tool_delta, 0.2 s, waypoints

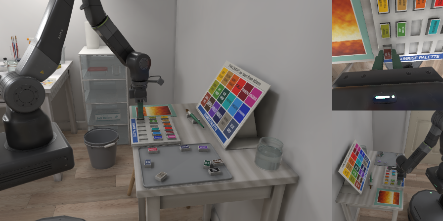R -101 450 1032, 1 100 0, 16 0 -99, 19. Base. Camera 1292, 1 39 92, 100 -2 0

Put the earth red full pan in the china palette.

R501500508500500500496 B500500500
